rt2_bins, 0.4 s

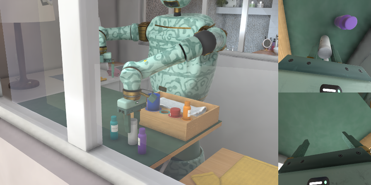R 404 -209 150, 0 0 -100, -82 57 0, 110. L 576 273 67, -1 0 -100, 99 14 -1, 36. Base. Camera 1199 1058 517, -61 -73 -30, -77 64 1

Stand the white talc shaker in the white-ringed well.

0 128 128 128 128 128 128 1 127 127 145 128 128 128 179 128 128 128
